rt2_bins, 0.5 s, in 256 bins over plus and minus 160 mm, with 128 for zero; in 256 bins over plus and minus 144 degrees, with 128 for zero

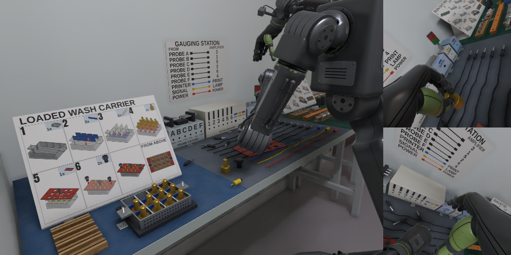R 425 49 362, 0 0 -100, 100 0 0, 96, tips 15 -12 123, 21 106 124, 4 106 125, -13 107 122, -28 104 102. L 422 25 128, 21 -13 -97, -84 48 -25, 5, tips 15 -38 124, 24 -57 125, 6 -60 125, -10 -41 58, -21 -40 53. Base. Camera -444 750 394, 89 -36 -29, -39 -92 -6

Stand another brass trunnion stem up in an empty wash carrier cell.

0 128 129 128 128 128 128 0 128 128 128 128 128 128 128 128 128 128 128 128 128 128 128 92 215 132 128 129 128 255 128 127 127 128 128 128 128 129 127 127 127 127 128 127 126 128 128 128
